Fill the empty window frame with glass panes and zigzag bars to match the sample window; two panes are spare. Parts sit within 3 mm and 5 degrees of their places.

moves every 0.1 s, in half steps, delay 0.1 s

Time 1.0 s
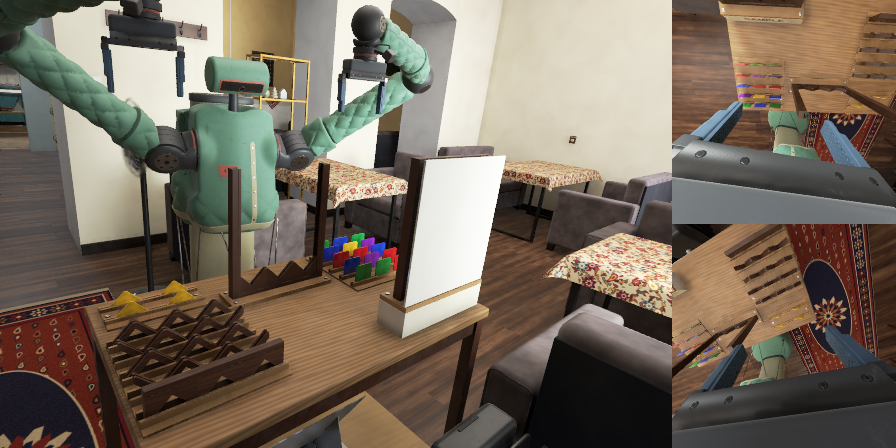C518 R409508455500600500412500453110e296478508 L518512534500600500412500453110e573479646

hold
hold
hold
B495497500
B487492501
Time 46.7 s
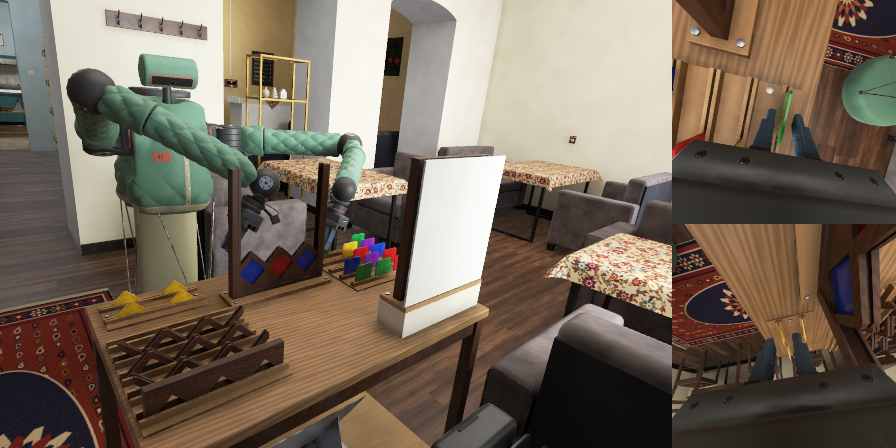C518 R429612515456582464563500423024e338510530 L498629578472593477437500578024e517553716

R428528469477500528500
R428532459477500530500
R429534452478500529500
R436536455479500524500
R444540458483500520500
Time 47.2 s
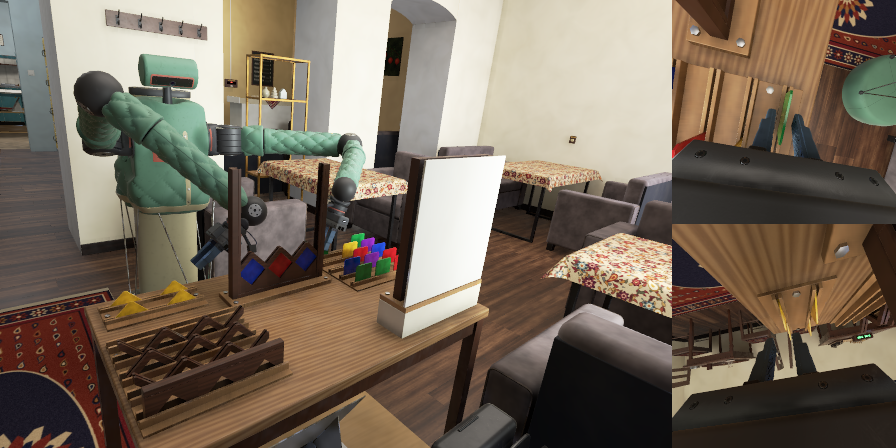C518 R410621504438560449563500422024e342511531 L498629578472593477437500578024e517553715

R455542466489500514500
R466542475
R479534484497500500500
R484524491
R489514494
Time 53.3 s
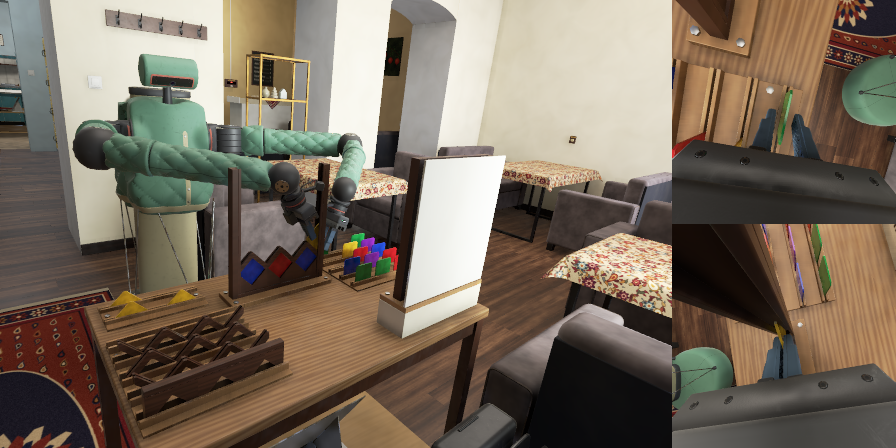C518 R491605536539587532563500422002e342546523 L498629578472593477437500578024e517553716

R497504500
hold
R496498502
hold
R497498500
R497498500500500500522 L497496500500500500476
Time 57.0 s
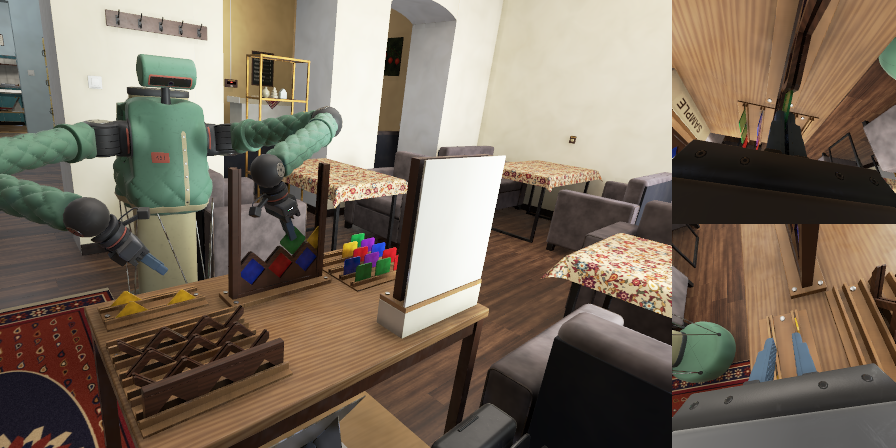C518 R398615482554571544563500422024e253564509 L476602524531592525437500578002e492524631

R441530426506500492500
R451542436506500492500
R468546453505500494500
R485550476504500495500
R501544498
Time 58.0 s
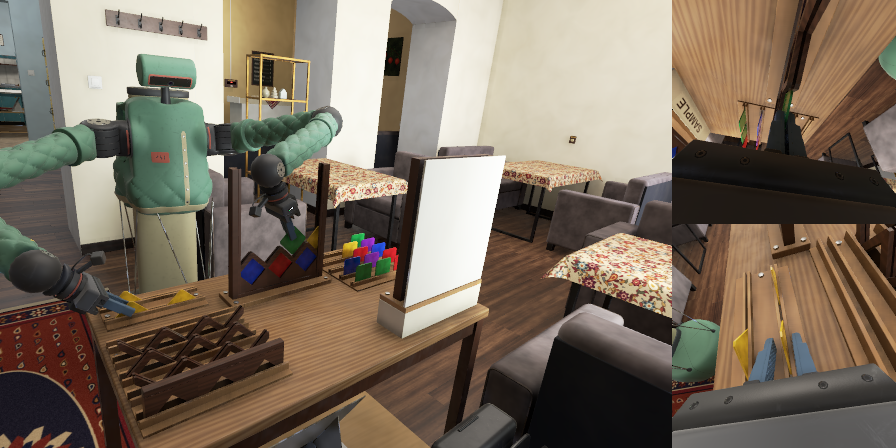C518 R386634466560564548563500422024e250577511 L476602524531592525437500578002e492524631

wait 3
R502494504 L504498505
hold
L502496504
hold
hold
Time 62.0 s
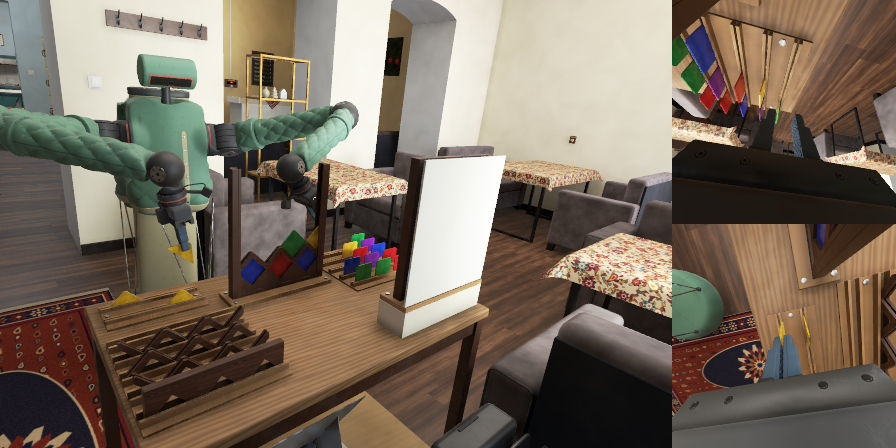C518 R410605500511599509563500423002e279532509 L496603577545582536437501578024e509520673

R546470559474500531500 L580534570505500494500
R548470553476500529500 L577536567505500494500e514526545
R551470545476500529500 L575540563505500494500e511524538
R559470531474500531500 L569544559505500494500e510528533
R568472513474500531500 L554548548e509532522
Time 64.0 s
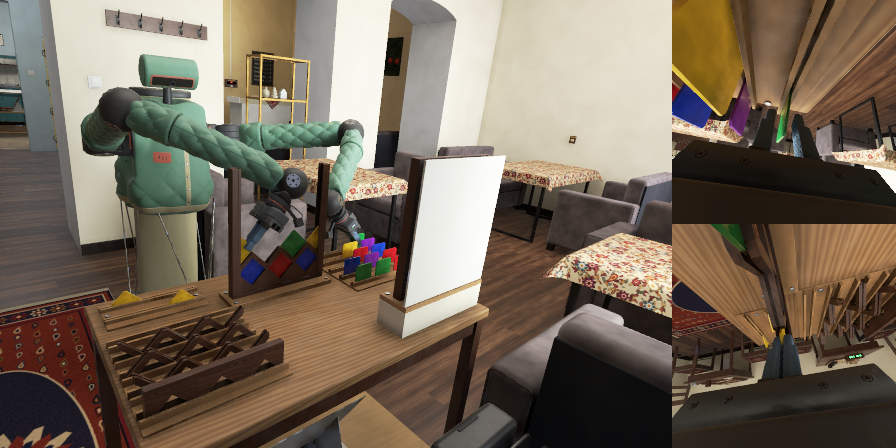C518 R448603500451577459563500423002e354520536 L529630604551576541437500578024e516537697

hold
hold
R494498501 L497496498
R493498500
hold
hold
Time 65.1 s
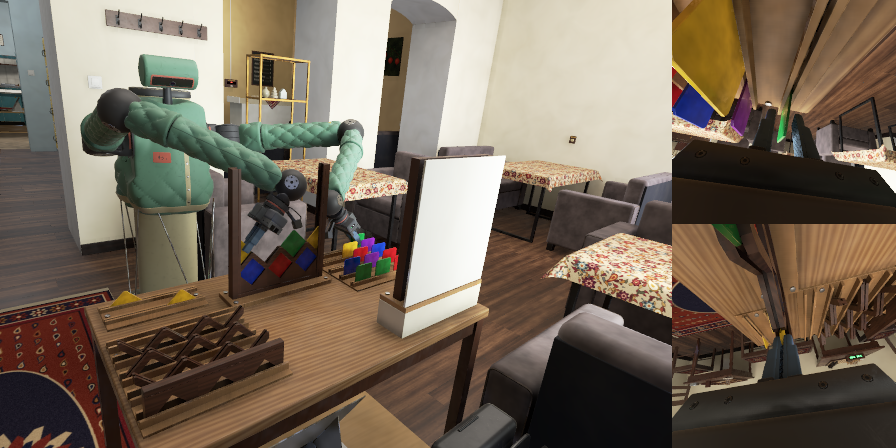C518 R447605499450577459563500423002e353521535 L529630603551576541437500578024e516537697

R496506502
R496506502
hold
R497498500
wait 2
R497498500500500500534 L497496500500500500476
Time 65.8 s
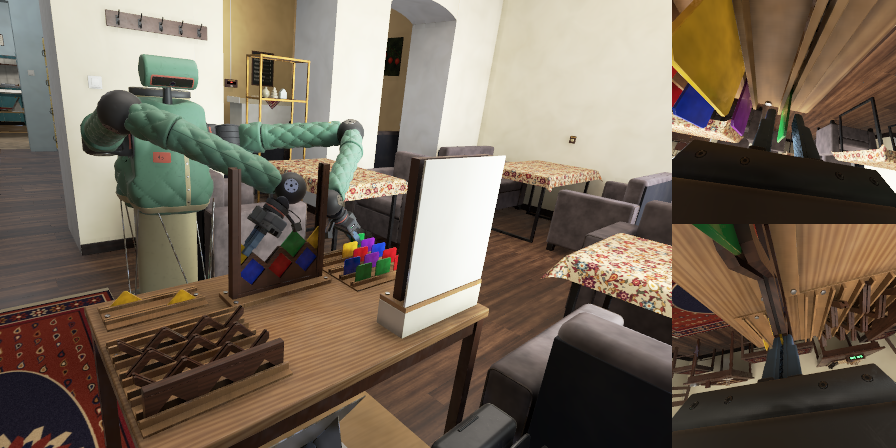C518 R447607500450577459563500423002e353522535 L529630603551576541437500578024e516537697

hold
hold
hold
hold
hold
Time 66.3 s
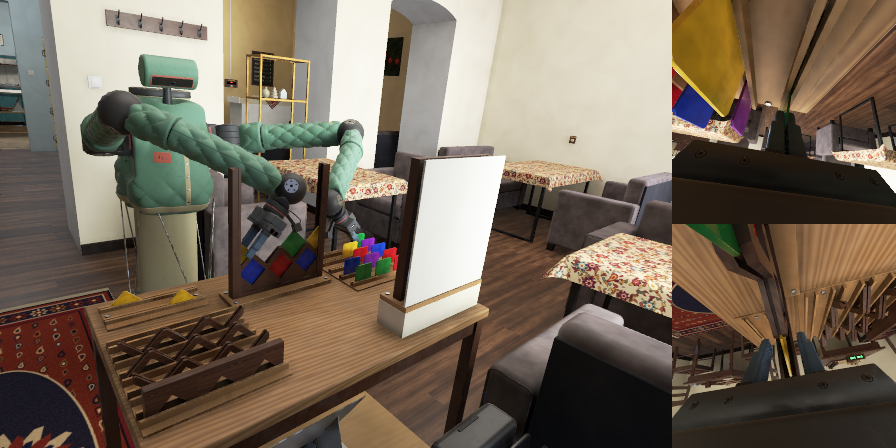C518 R447607499450577459563500422036e353522535 L529630603551576541437500578002e516537697

R499490502 L497490500
R502478504 L496478502
R502464514501500498500 L494464501
R498450526502500497500 L491450496499500502500
R479454542506500492500 L476442482496500505500
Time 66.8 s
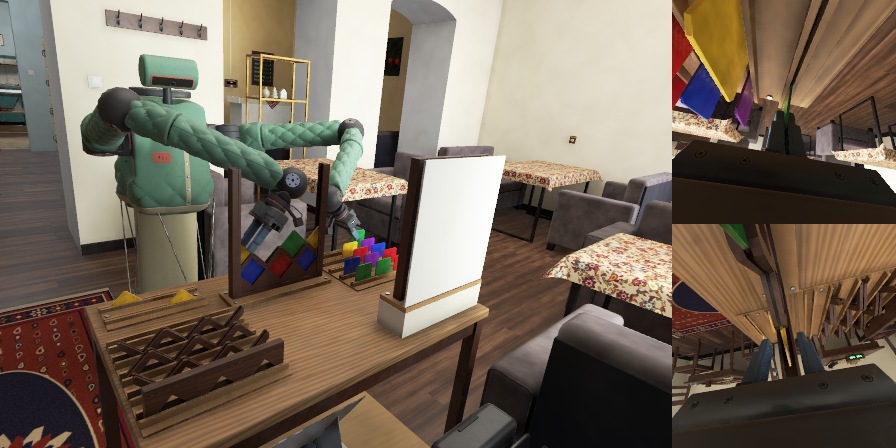C518 R447602501451577460563500423036e353520535 L529625603551576541437500578002e516536698

R451470556510500487500 L454442465494500508500
R427488555515502484500 L434446448492500511500e493478455
R409502545517502480500e404490451 L422454437489500514500
R400512523518500479500e388500446 L417460431485500516500
R403518500520500477500e382518444 L414466431485500516500
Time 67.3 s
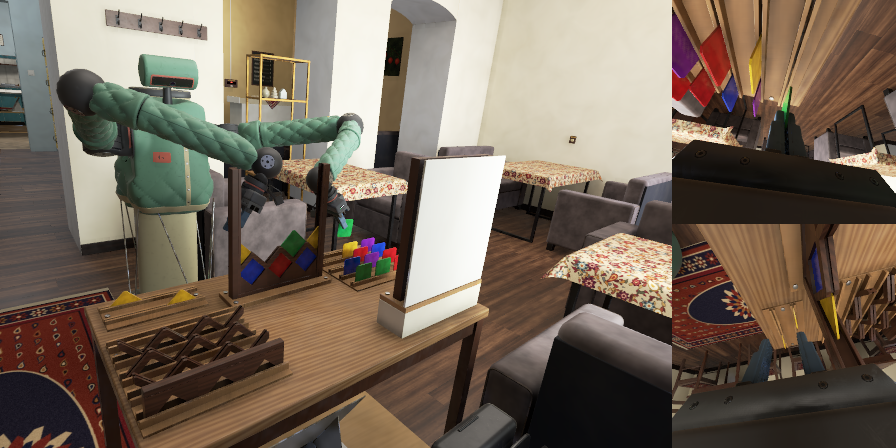C518 R431597514462587468563499423036e334511527 L514612591543583535437500578002e515531692

R410522473522502477500e379538445 L414468431487500518500
R421524449524502475500e384546451 L414468431487500518500
R444526431521500476500 L415470429487500518500
R472524414518500479500 L414470425485500516500
R502524407515500484500 L416472425485498516500
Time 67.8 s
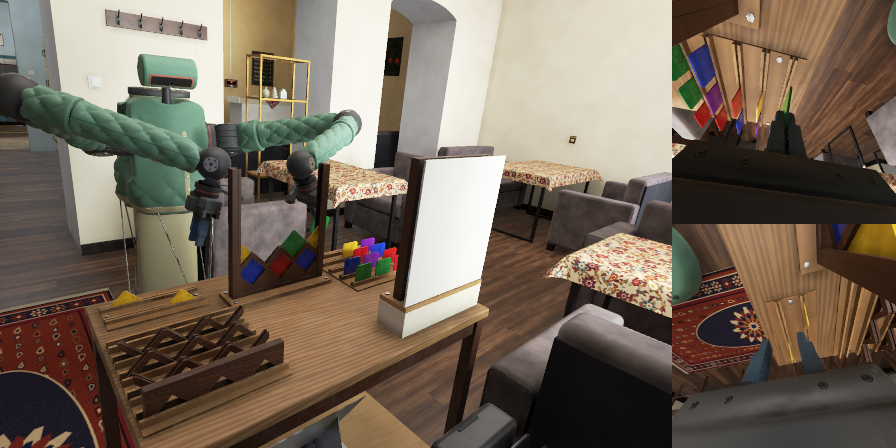C518 R413604502483597485563500422036e301517514 L492604572529593524437500578002e512527679

R524522405510500487500 L420470423487498518500e483498430
R537520408507500490500 L424470418487500518500e479500424
R543520410507500490500 L431470411485500516500e477502423
R546520412504500491500 L442472407485500516500e476508425
R549520412503500492500 L450472400485500516500e475510424
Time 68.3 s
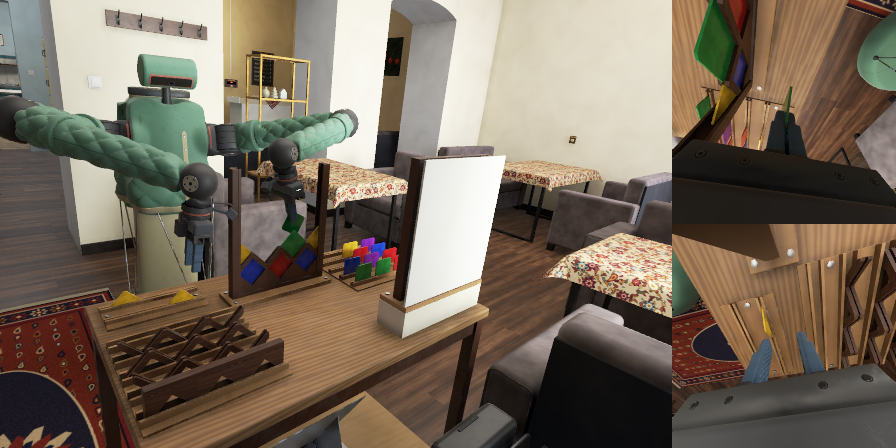C518 R421611476493600495563501422036e302530511 L472597549514598512436500577002e508526663

R548524416503500492500 L455476399485500516500e471516418
R549530417503500492500 L458478396485500516500e470518420
R545538423503500492500 L464484398486500515500
R537542438502500494500 L473494405488500513500
R524544458501500496500 L481510421489500512500
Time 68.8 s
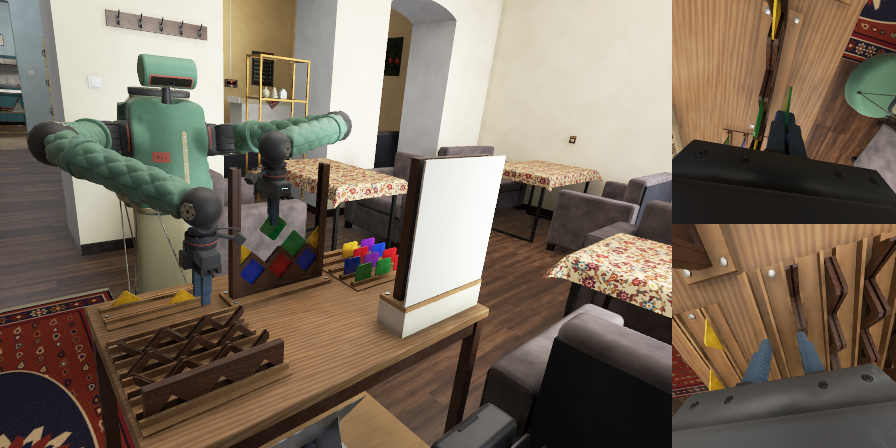C518 R433619454499600500563501422036e321543514 L461593522499600500436499577002e501527645

R512546481 L489522442491500508500
R504540495 L495532464
R500528500 L498532483497500500500
R499516502 L498526496
L499516502
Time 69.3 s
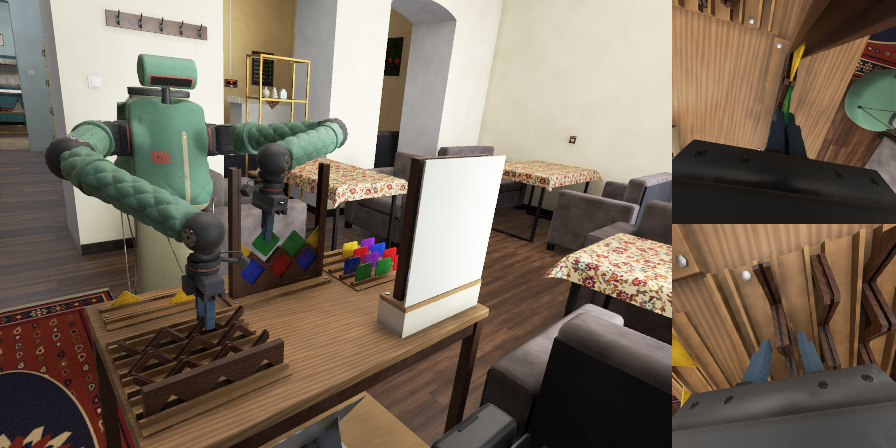C518 R436630449500600500563501422036e329552516 L460600510494600495436500577002e497534635

L499506502
hold
hold
L496502499
L496506499
L497508500
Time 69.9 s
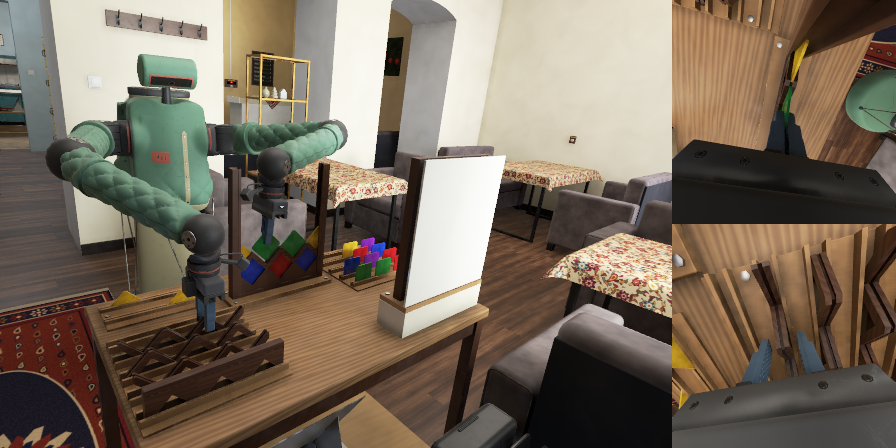C518 R436631450500600500563500422036e329553516 L460602510494600495436500577002e497535635

L497508500
L497506500
L497504500
hold
hold
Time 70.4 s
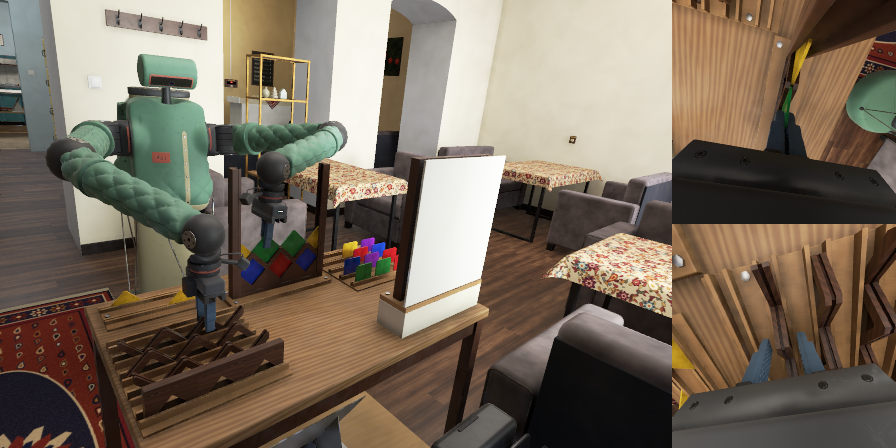C518 R437631450500600500563500422036e329553516 L460605510494600495436500577002e497536635

R496498502500500500464 L497500500500500500522
hold
hold
hold
hold
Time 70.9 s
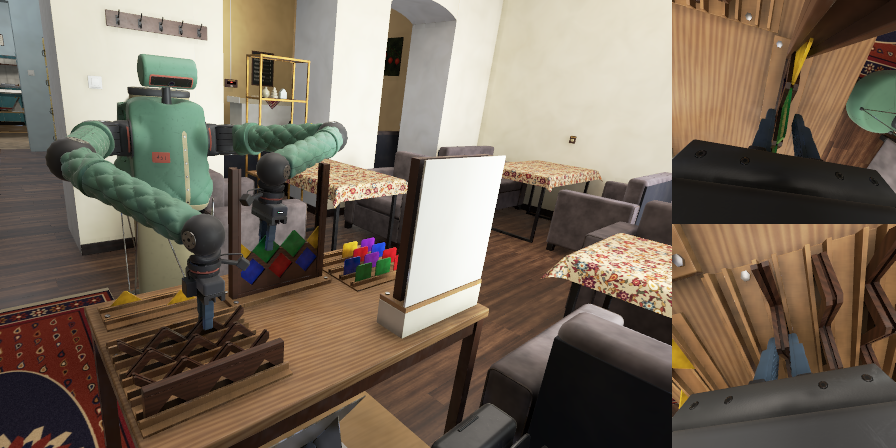C518 R436631450500600500563500422015e329553516 L460606510494600495436500577024e497537635

hold
R497490500 L499488502
R496478502 L499476502
R498462503 L498458503
R498446506 L497442508
R502428511501500498500 L502438527501500498500
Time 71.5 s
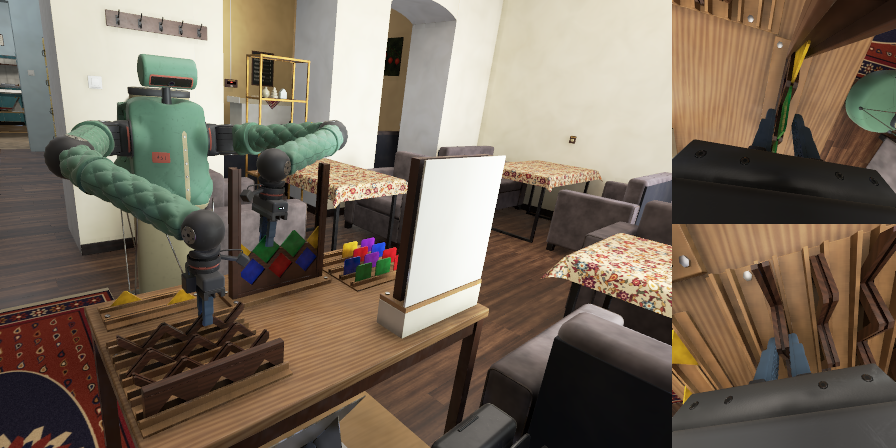C518 R436627450500600500563500422015e329551516 L460601510494600495436500577024e497535635

R507412518 L512446561504500495500e513476532
R512402527502500497500 L522468591506500492500e523480552
R515394534502500497500 L525490604506500492500
R518394536502500497500 L527510605509500492500
R520394537504500495500 L528516603509500492500
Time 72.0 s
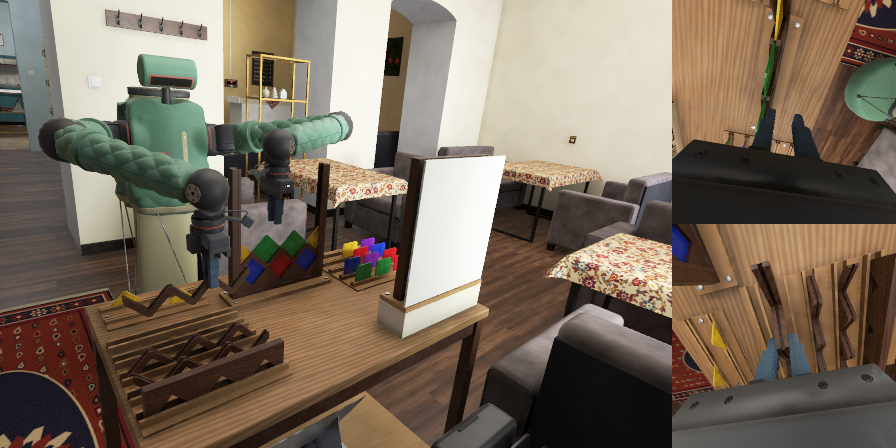C518 R439605455502600501563500422015e327539517 L464591527499600498437501577024e503528650

R523394540 L532520601509500492500
R523396542502500497500 L536522599509500492500
R529396549502500497500 L547524595507500490500e521510563
R529402552 L558524586507500490500
R533406557501500498500 L571524575509500492500
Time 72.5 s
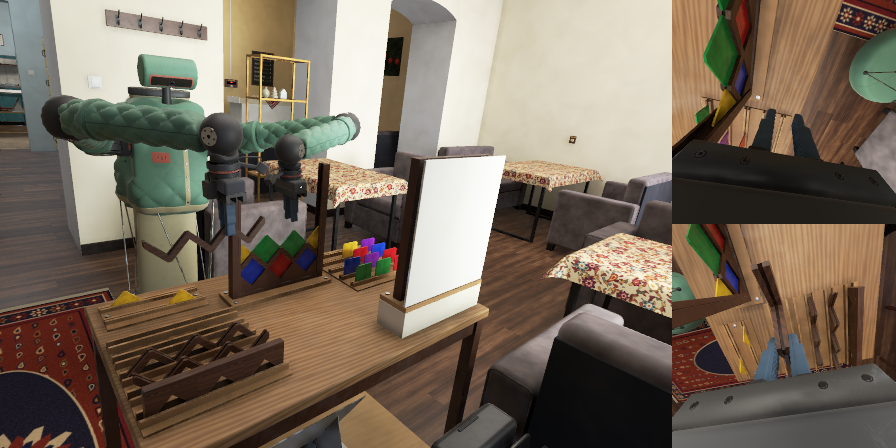C518 R446577466505600504563500422015e328526520 L474597554507600505437501577024e511529671

R537412565e554466535 L581526568509500492500
R539420572 L588528553509500492500
R538422576499500502500 L594528538508500489500
R540428577498500503500 L597528520511500486500e501508496
R541430576 L600528507512500484500
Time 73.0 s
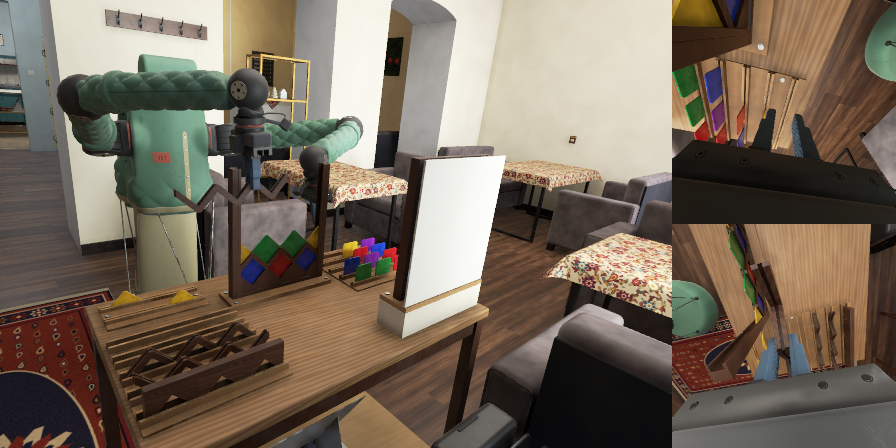C518 R457555483505600504563500422015e335513527 L497605570514598512437500577024e515534686

R545432581499500502500 L601532495513500482500
R543436582499500502500 L598538489513500482500
R541442588 L585544486513500482500
R541446593499500502500 L566548489511500486500
R537460595 L544552495508502489500
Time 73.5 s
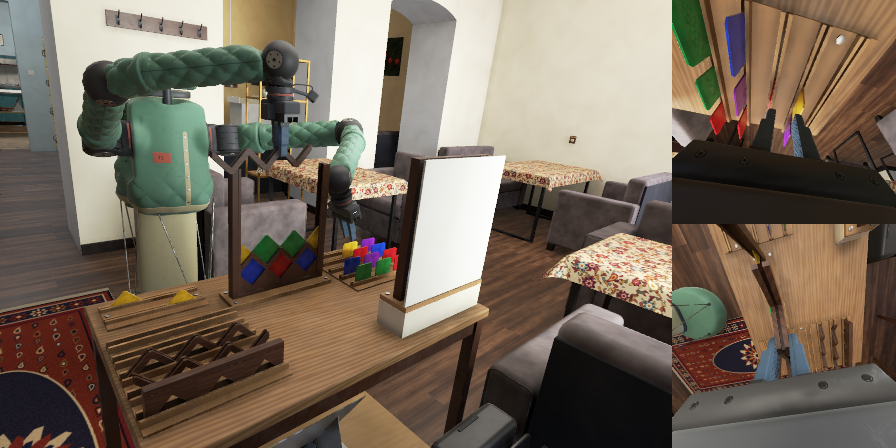C518 R471537507503600502563500422015e348502540 L525617569529593524436500577024e514537678

R530482587501500498500 L524548501e497522468
R520510570 L510542503500500497500
R508534539 L503530502
R501546516 L499516502
R499542504 L497504500
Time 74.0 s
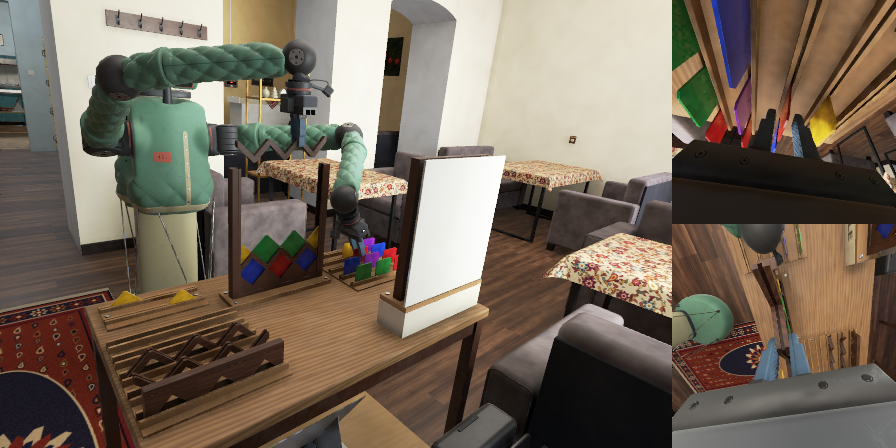C518 R477537524503600502563500422015e350501542 L530629569532591527437500577024e514540676

R496528502
R496514502
R496504502
R496500502
hold
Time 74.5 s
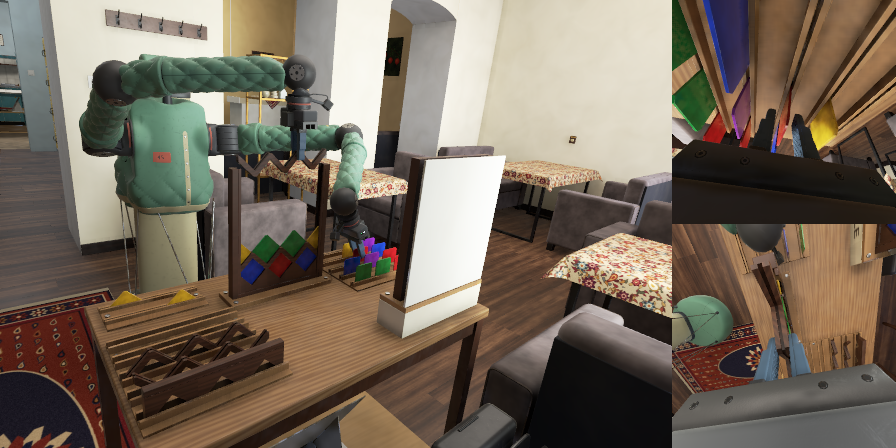C518 R478545525503600503563500422015e350504540 L530630569532591526437500577024e514540676

hold
hold
R496500502
R496506502
R496508502
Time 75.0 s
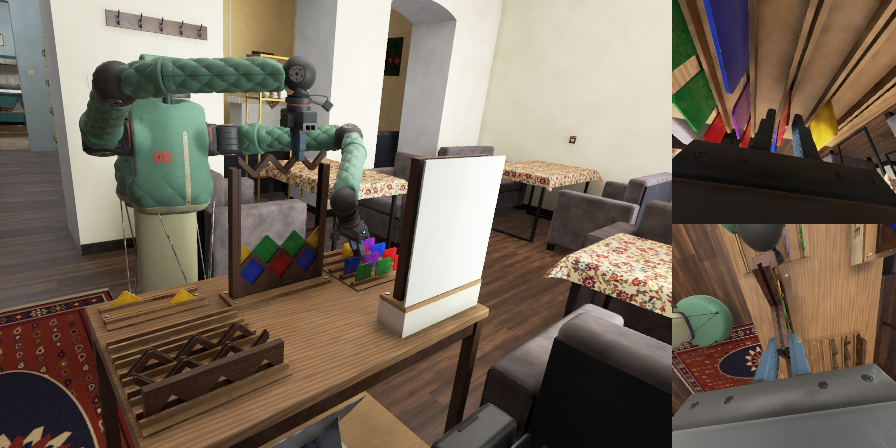C518 R478545525503600503563500422015e349504540 L530630569532591526437500577024e514540676

R494510501
R493508500
R492508497
R494506498499500502500
R496510502496500505500
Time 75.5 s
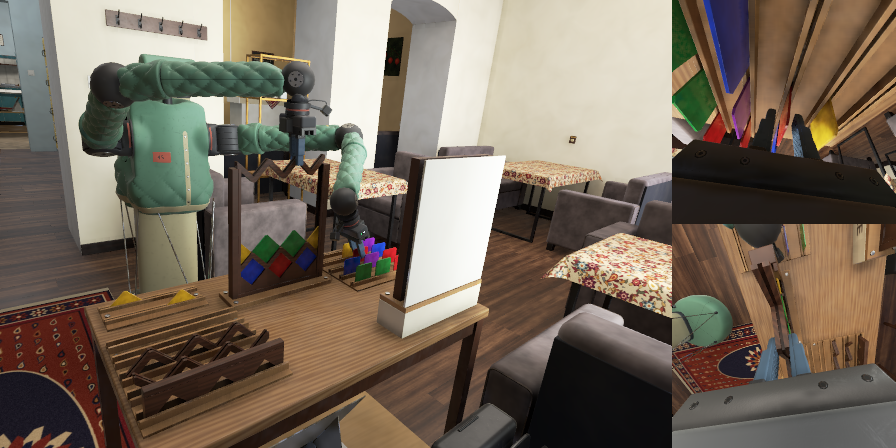C518 R477549524503600503563500422015e349505538 L530630569532591526437500577024e514540676

R498514503496500505500
R498518503
R497530500499500502500
R496542499
R496560502
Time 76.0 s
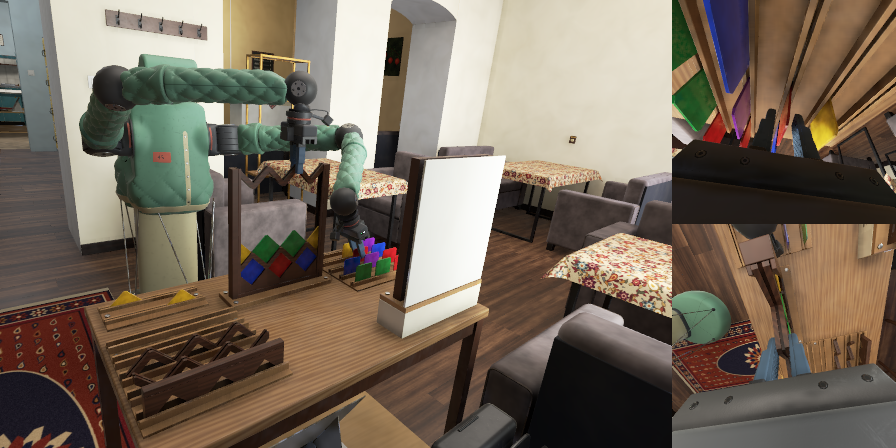C518 R477555524500600500563500422015e350507539 L530630569532591526437500577024e514540676

R496574502
R497582500
R497582500
R496584502
R496580502
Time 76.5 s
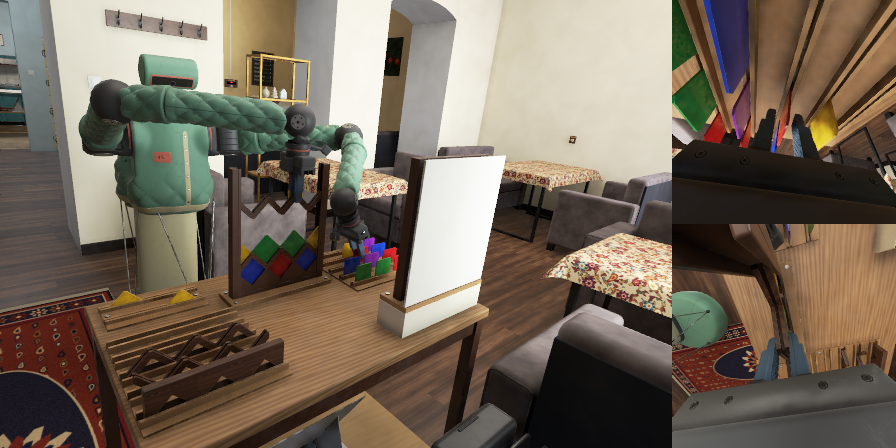C518 R477577524500600500563500422015e350516534 L530630569532591526437500577024e514540676

R496570502
R497560500
R497546500
R496536502
R496524502
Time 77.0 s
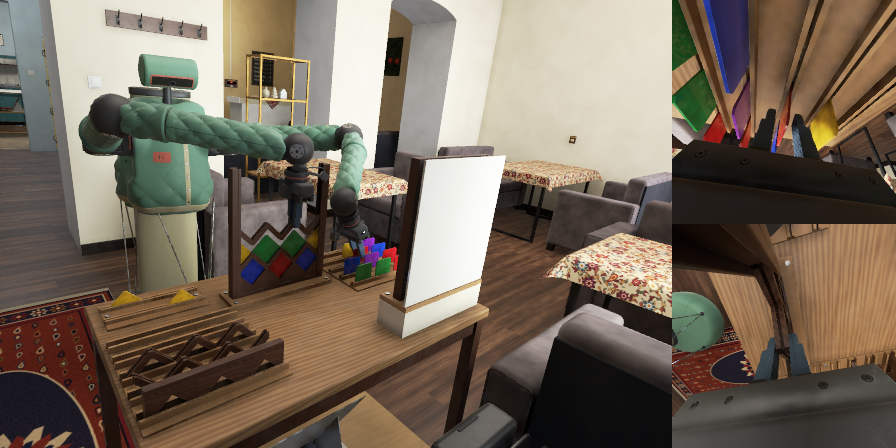C518 R477594525500600500563500422015e350525532 L530630569532591526437500577024e514540676

R497518500
R497512500
R497510500
hold
R496498502
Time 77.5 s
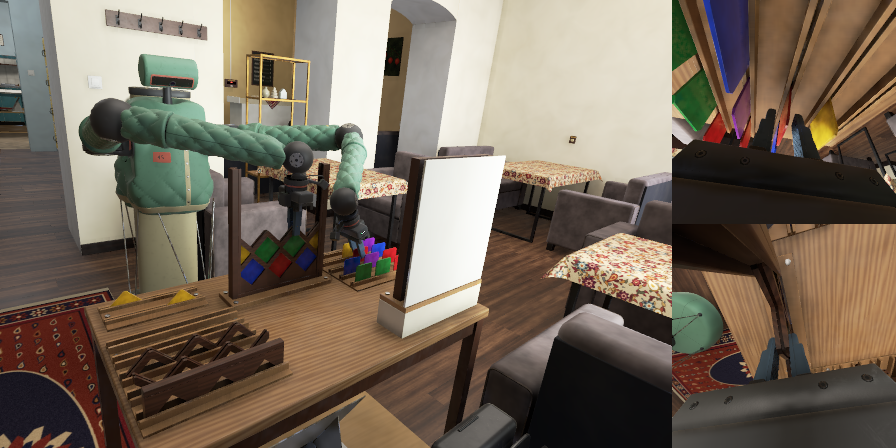C518 R477598525500600500563500422015e350528531 L530630569532591526437500577024e514540676

hold
hold
R497498500500500500521 L497496500500500500476
hold
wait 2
R496494502 L497494500
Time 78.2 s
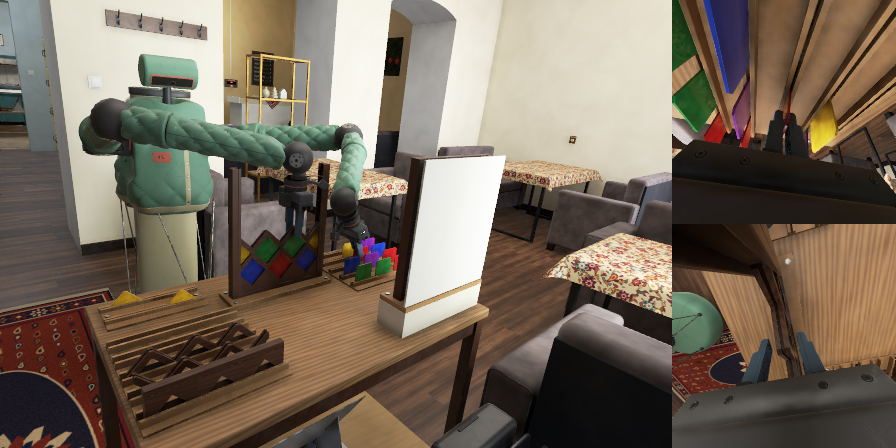C518 R477599525500600500563500422036e350528531 L530630569532591526437500577002e514540676

R496482502 L497486500
R494468501 L497472500
R484454501 L494456501
R467448500 L486442502497500500500
R437456501 L466434502494500505500
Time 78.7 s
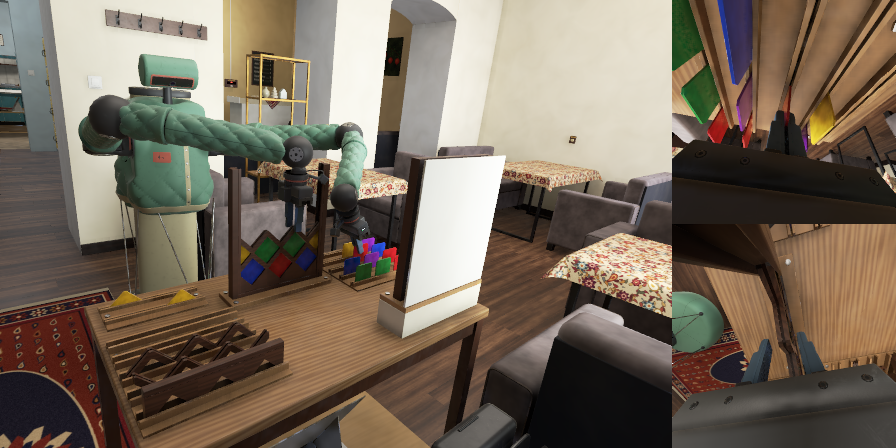C518 R476594525500600500563500422036e349525531 L530625569532591526437500577002e514539677

R410472500 L446430502492500511500e499482512
R396492499499500502500e425486467 L427432501489500514500
R392502497 L412436501487500518500
R395510497 L406444502486500519500
R396514492 L404450501484500521500
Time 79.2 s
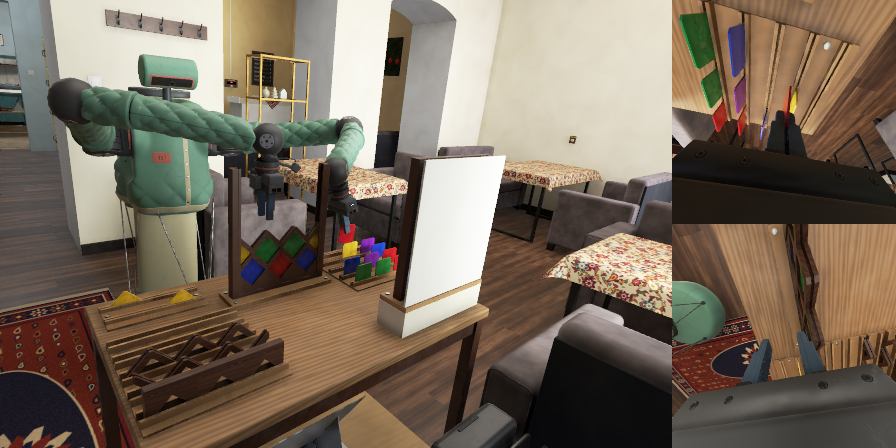C518 R454588524500600499563499422036e327517522 L515608569523596518437501578002e514533684

R396516482 L401452496484500521500
R400516473 L401452489486500519500e498492493
R407518458 L402454474487500518500
R415518444 L406454459488500516500
R427520431 L414458448491500516500
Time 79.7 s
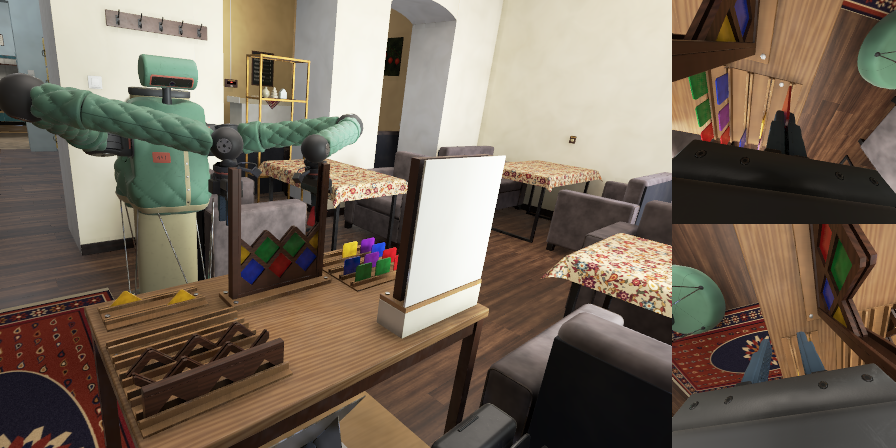C518 R427593518499600499563500422036e302517515 L489595566507600504437501578002e514531687

R439520422 L419458437489500514500
R450516413e471524488 L428460429490500513500e484490428
R457516408e480526490 L434458421489500514500e480488423
R462514407e489530492 L446456415488500513500
R468516406501500498500e496534492 L457458408486500515500
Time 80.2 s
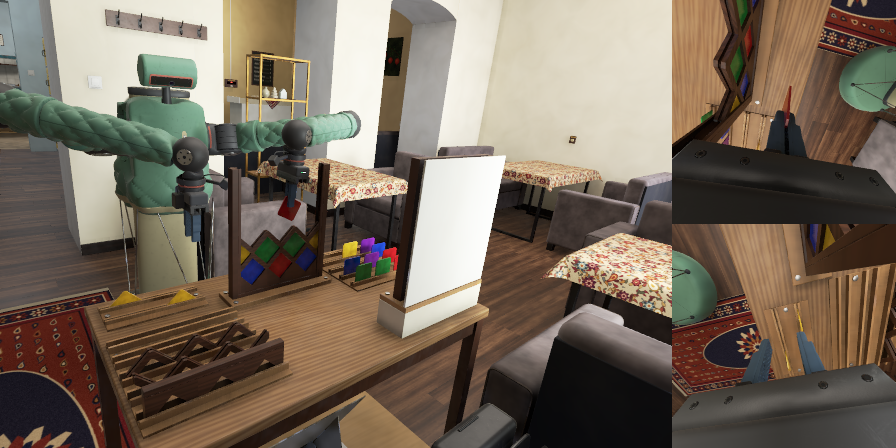C518 R412598496499600500563500422036e288522511 L469585549493600495437500578002e511527673

R473512412 L465462404486500515500
R476510422 L467464400486500515500
R481508438 L470472400486500515500
R484506448 L473482400486500515500
R488504463 L476506412488498513500
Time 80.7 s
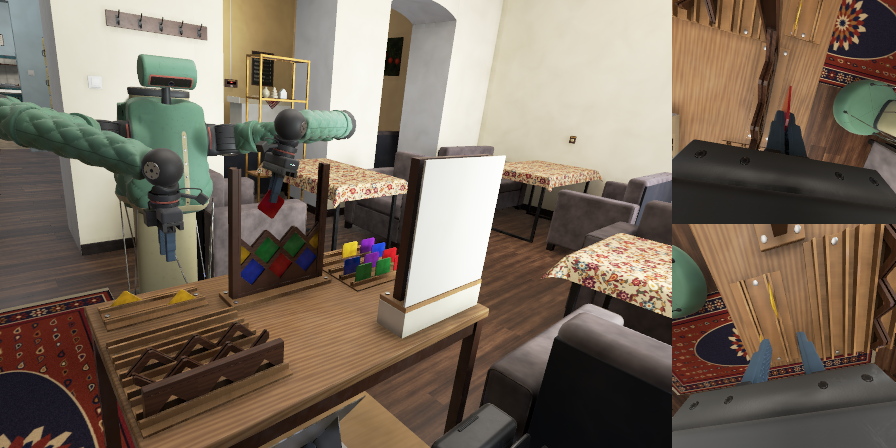C518 R406603474500600501563501422036e285527510 L460576523480597484437500578002e505527654

R491500476 L478526429490498510500
R496498489 L479540452
R498496499 L480542473
L482538487
L486528492
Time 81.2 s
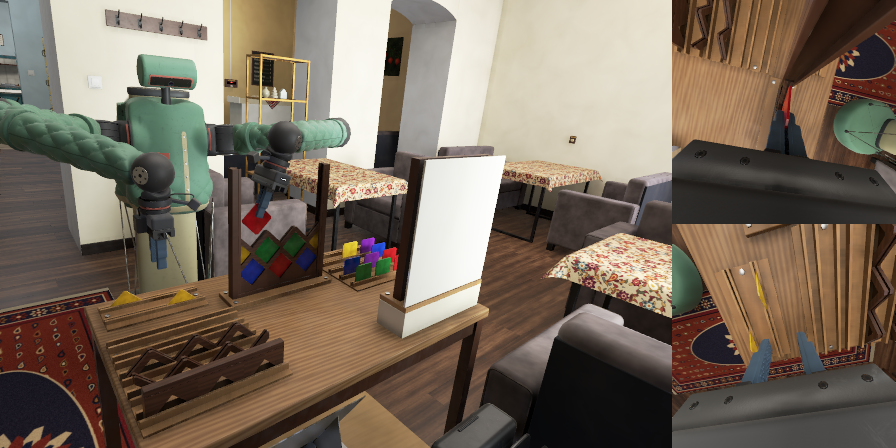C518 R404604468500600500563500422036e285529510 L454583505473594478437500577002e500534641

L489518494
L492510497
hold
hold
hold
